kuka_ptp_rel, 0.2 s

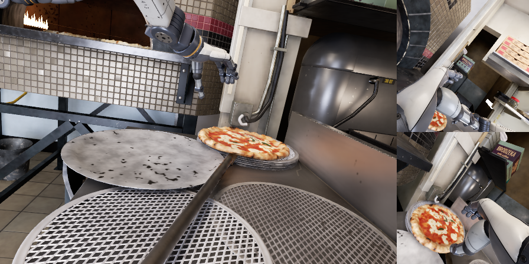R joints 8 61 -39 91 147 23 -76, 504 -345 1080, 50 0 -87, 86 -11 50, 75, tips 15 2 124, 21 91 126, 4 92 125, -12 92 122, -27 94 107. L joints -28 25 -33 130 -17 14 93, 275 -56 1288, 16 -99 5, -90 -17 -40, 96, tips 15 12 123, 21 -106 124, 4 -106 125, -13 -107 122, -28 -104 102. Torso joints 856. Camera -56 -764 1133, 76 60 -26, 65 -75 16

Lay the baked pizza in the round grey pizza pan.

R: PTP_REL {A1 5.61, A2 -2.46, A3 -4.34, A4 -5.24, A5 2.23, A6 -1.83, A7 -4.51}
R: GRIP(74.3)
